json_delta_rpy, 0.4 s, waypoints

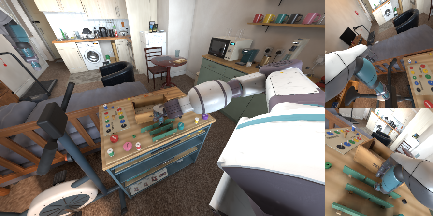R 554 -424 75, 12 -5 -99, 92 -36 13, 22, tips 21 37 153, 30 79 154, 6 80 154. L 831 -41 492, 0 0 -100, -100 0 0, 119, tips 22 14 152, 30 -130 154, 6 -130 154. Camera 179 -62 620, 52 -56 -64, -73 -68 0

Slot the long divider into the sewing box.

{"right": {"position": {"x": -0.4, "y": 0.5, "z": -29.9}, "rotation": {"roll": -0.1, "pitch": 0.2, "yaw": -0.5}, "grip": 0.14, "thumb": {"thumb_x": -0.1, "thumb_y": 1.7, "thumb_z": -0.1}, "index": {"index_x": 0.0, "index_y": -2.0, "index_z": -0.8}, "middle": {"middle_x": 0.0, "middle_y": -4.1, "middle_z": 0.4}}, "left": {"position": {"x": 0.3, "y": -0.4, "z": -0.6}, "rotation": {"roll": 0.0, "pitch": 0.3, "yaw": 0.0}}}
